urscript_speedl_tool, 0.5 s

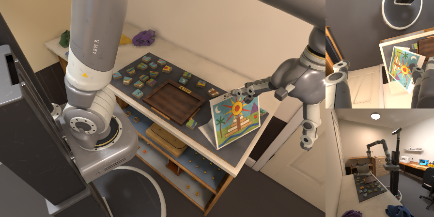R 315 404 339, 0 100 0, -55 0 84, 152, tips 0 -93 176, 30 122 159, 0 90 178, -30 122 159. Base. Camera 1570, 2 74 67, 100 -3 0

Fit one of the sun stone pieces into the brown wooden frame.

speedl(in_tool([0.001, -0.002, -0.001, 0.00, 0.00, 0.00]), a=5)
rq_move(0)
set_thumb([0.000, 0.000, 0.000])
set_index([0.000, 0.000, 0.000])
set_middle([0.000, 0.000, 0.000])
set_ring([0.000, 0.000, 0.000])
set_base([0.036, 0.002, 0.265])
